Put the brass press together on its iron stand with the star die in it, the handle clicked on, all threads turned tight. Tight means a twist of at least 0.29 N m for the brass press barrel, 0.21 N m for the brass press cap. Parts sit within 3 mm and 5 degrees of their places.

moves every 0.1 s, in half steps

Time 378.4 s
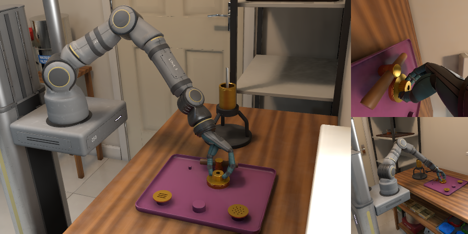C524 R521649482482587455593500463027t513518605i518558606m503558606e459556551

Rt500512497i500495498m500497498
Rt501519495i500492497m500495498
Rt501519495i500491498
Ri499490498
Rt501517496m501494498
hold
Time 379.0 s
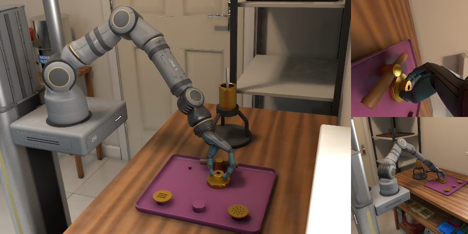C524 R521649482482587455593500463025t513521604i518558605m503559605e459556551

hold
hold
R500490500
R500478500
R500450500500496500500
R503424503503490500500
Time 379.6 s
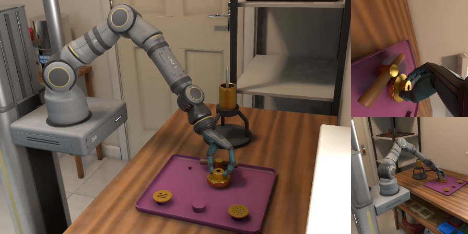C524 R521646482482587455593500463025t513521605i517558605m504559605e457554550

R513404516506478500500
R527394530508466500500
R540390545510456499500
R550392555510452499500
R553396563508450497500
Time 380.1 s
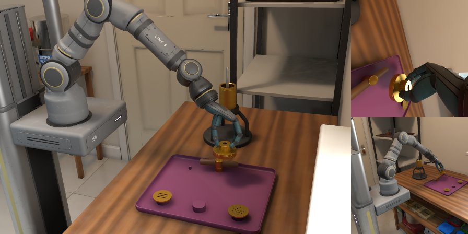C524 R527627489492590457599502485025t513521605i517558605m504559605e444541537

R554400570507450499500
R550404578506450497500
R547410583506448497500
R539414589503448497500
R532416593501448496500
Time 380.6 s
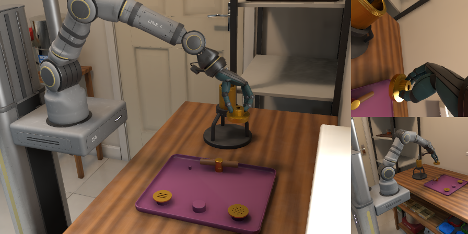C524 R537608505508591460598501520025t513521605i517558605m504559605e436537528

R524418597500450497500
R516420600499450496500
R508426603496450496500
R498428605496450496500
R488432606493450496500
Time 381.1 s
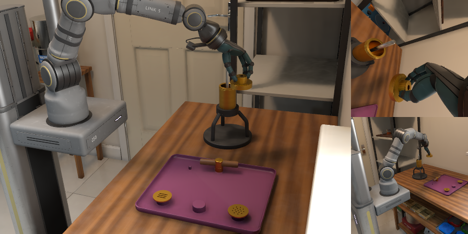C524 R541592525524590464585499553025t513521605i517558605m504559605e432536527

R483438605493452496500
R482452592493460496500
R483468574493470496500
R487482544496480499500
R493492521499490499500
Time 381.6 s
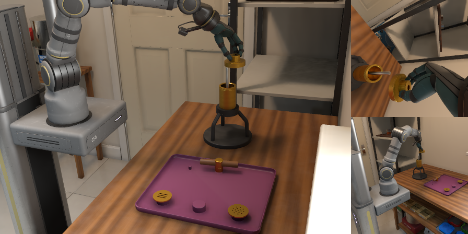C524 R538583542535588467569500572025t513521605i517558605m504559605e428533529

hold
hold
hold
R490504513501500501500
R482510524504500501500
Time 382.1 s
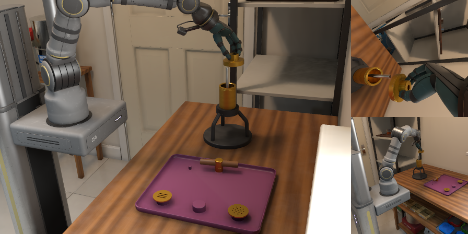C524 R537583545536588468567500575025t513521605i517558605m504559605e428533529

R475520531
R477526528
R483530520501500501500
R492528509
R497526503
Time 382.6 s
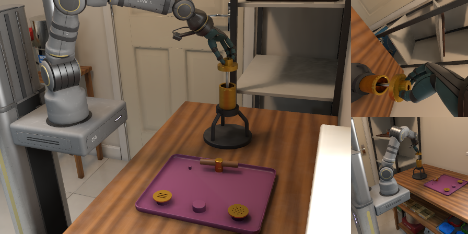C524 R534589550535588469567499574025t513521605i517558605m504559605e425532531

R499520499
R500514500
hold
hold
R499498499
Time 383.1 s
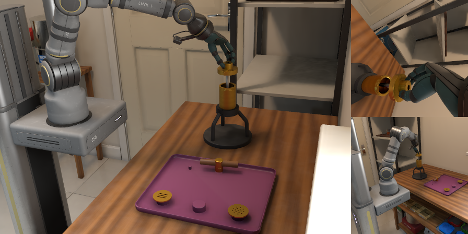C524 R534591550535588469567499574025t513521605i517558605m504559605e426532531

hold
hold
R499516499
R499534499
R499548499
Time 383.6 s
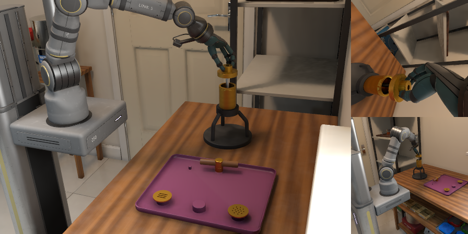C524 R533594550535588469567499575025t513521605i517558605m504559605e426532530

R500548497
R500540497
R500530500
R499524499
R500520500500502500500
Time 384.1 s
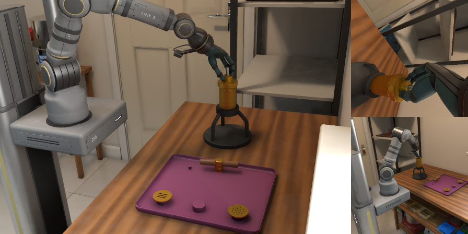C524 R534602550535588469567499574025t513521605i517558605m504559605e429533529

R500514500500516500500
R501508501500530500500
R501502501500542500500
R501500501500546500500
R503500500500546500500
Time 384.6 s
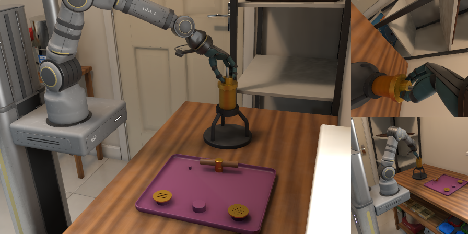C524 R534604550527588462582499558025t511521605i517558605m504559605e429531539

R503500500500546500500
R503500500500548500500
R503500500500548500500
R504500499500548500500t504516495i500490497m500493498
R504500499499548499500
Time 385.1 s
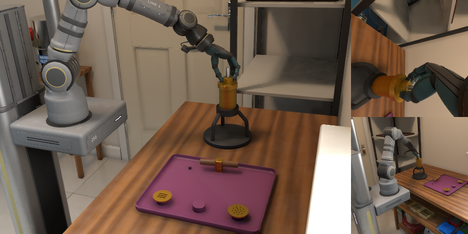C524 R534604550515589456595499532025t511521605i517558605m504559605e431532548

R504498499499548499500
R504498499499546499500
R501500499500542500500
R501500499500534500500
R501500499500522500500
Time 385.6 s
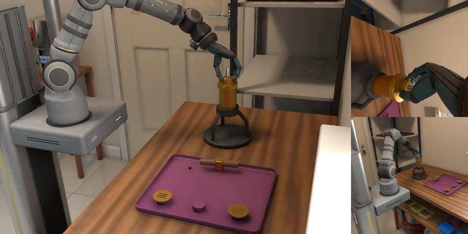C524 R534604550501588453600499500025t513521604i518558605m503559605e435534553

hold
hold
R499498499500502500500
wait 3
R499500499t502508498i500495499m500497499
Rt500499500i500499500m500499500
Ri500501500m500501500
Rt500499500i500502500m500502500
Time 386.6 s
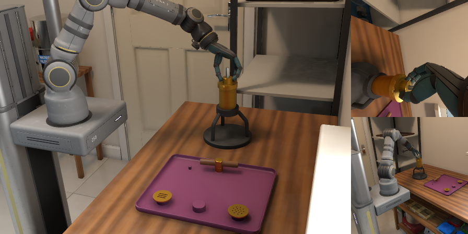C524 R534604550499588453600499497029t512519604i518560605m503561606e436535554

Rt500498500i500502500m500502500
Rt500497500i500503500m500503500
Rt500491500i500509500m500508500
Rt500487500i500517500m500512500
Rt500483500i499524499m500516500
Ri499522498
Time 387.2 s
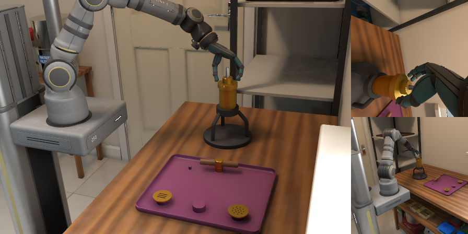C524 R534604550499588453600499497061t512505605i518581605m503576606e436535554

Ri500506499
Ri500496501
R500498497507496501500i500493501
R500498494521490504500
R500496492533486507500i500498500
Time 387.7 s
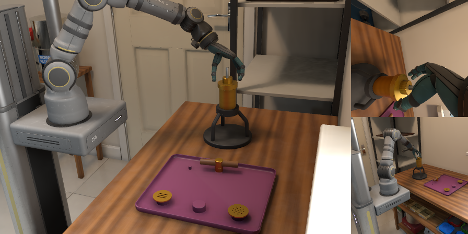C524 R534604550499591459600501500068t512499604i517580605m503580606e436534553

R500494489540482505500
R501494490542480505500
R501494490544480504500
R501494490544478501500
R501494490544478501500
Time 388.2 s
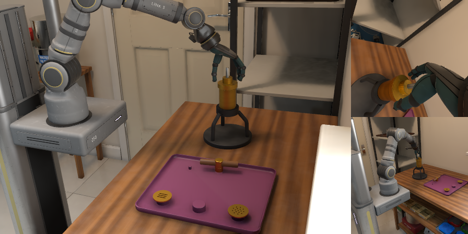C524 R534603550499599484599503512068t512499604i518580605m503580606e434533544

R500496492537462503500
R500496494523436503500e517526415
R500498497513410501500
R500496497506394500500
R500496497504386499500
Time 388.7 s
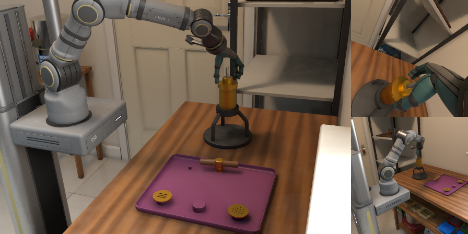C524 R534603550499600499579501562068t512499604i518580605m503580606e438539528

R499496496503384497500
R499498496501384499500
R500500494501386499500
R500510497500406500500
R497522497500440500500
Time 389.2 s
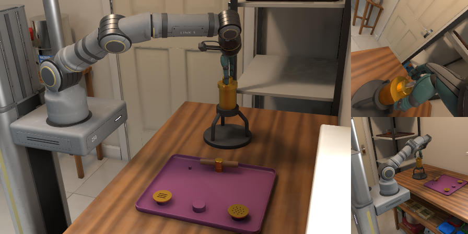C524 R535603549500600500515500599068t512499604i518580605m503580606e454558522

R497528497
R497524497
R499516499
hold
hold
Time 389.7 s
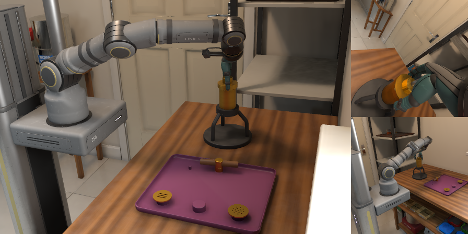C524 R534607549500600500507500600068t512499604i518580605m503580606e457562523

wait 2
Rt500505500i500495500m500496500
R499498499500502500500
Rt500505500m500496500
R499498499500506500500t501500500i501500500m500495500
R500498500501516501500
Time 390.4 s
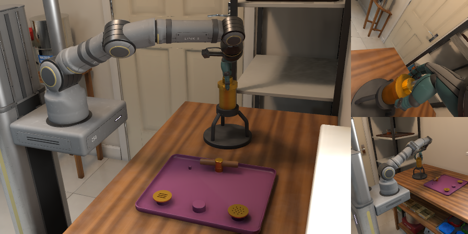C524 R534607549500600500509500600061t512502604i518576605m503575606e457562523

R500498500500534500500t501502500i500499500m500500499
R500498500500568500500t500510500i499495500m500499499
R499498499500602500500t501517500i499490500m500497499
R497500500500628500500t502520499i499488500m500494500
R497500500500640500500
